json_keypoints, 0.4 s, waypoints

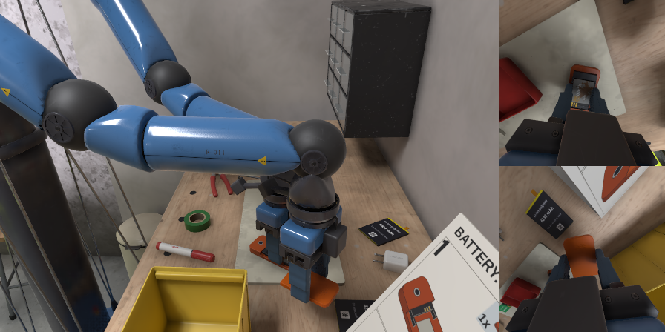R 662 -123 95, 0 0 -100, -30 -95 0, 48. L 580 -1 29, 0 0 -100, -30 -95 0, 33. Base. Camera 730 -511 507, -33 82 -47, 94 35 -5
{"right": {"points": [661.4, -122.5, 215.3, 671.7, -90.4, 95.2, 651.4, -155.4, 95.4]}, "left": {"points": [580.5, -1.0, 149.1, 572.3, -25.7, 29.1, 588.1, 24.7, 29.2]}, "base": [0.0, 0.0, 0.000]}

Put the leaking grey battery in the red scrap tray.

{"right": {"points": [661.1, -123.1, 214.9, 670.0, -95.4, 94.9, 653.1, -151.4, 95.0]}, "left": {"points": [584.6, 16.7, 174.1, 583.7, 7.1, 54.1, 585.0, 27.0, 54.2]}, "base": [-0.5, 0.2, 0.000]}
